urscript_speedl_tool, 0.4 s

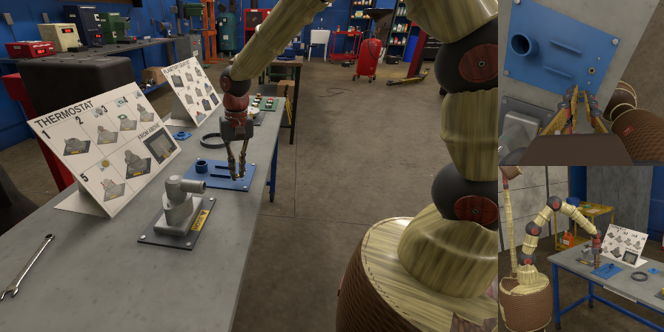R -35 432 707, 0 100 1, 98 0 21, 12. Camera 1325, 0 50 86, 100 0 0

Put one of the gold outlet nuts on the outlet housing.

speedl(in_tool([-0.012, -0.027, -0.199, 0.31, 0.24, 0.20]), a=5)
rq_move(255)
